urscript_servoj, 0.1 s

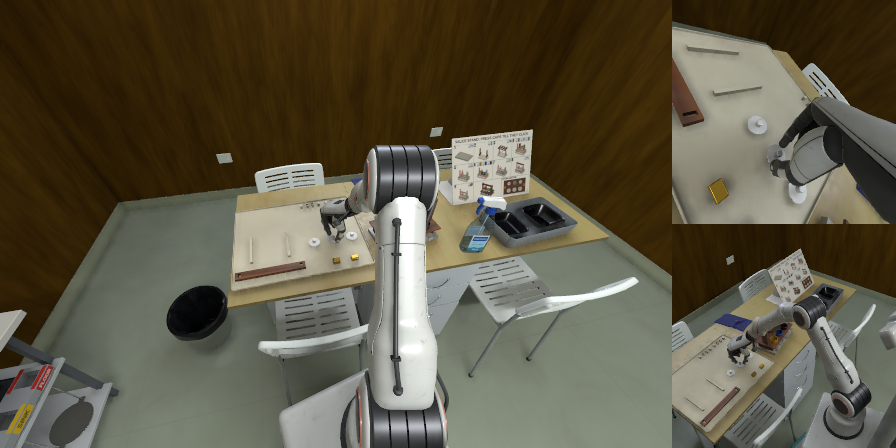R joints 24 37 99 52 33 -101, 689 -163 43, 0 1 -100, 95 31 0, 14, tips 21 41 177, 22 90 179, 9 61 105, -14 57 94, -30 55 85. Torso joints 473. Base. Head -24 43. Camera 18 122 794, 66 -29 -69, -40 -91 0
servoj([0.4195, 0.6431, 1.7313, 0.9021, 0.5712, -1.7637])
rq_move(229)
set_thumb([0.021, 0.041, 0.177])
set_index([0.022, 0.090, 0.179])
set_middle([0.009, 0.061, 0.105])
set_ring([-0.014, 0.057, 0.094])
set_little([-0.030, 0.055, 0.085])
set_torso([0.473])
set_base([0.000, 0.000, 0.0000])
set_head([-0.4166, 0.7588])

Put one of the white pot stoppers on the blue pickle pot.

servoj([0.4200, 0.6478, 1.7319, 0.9127, 0.5679, -1.7738])
rq_move(244)
set_thumb([0.021, 0.046, 0.176])
set_index([0.023, 0.083, 0.178])
set_middle([0.009, 0.062, 0.106])
set_ring([-0.014, 0.057, 0.093])
set_head([-0.4182, 0.7586])
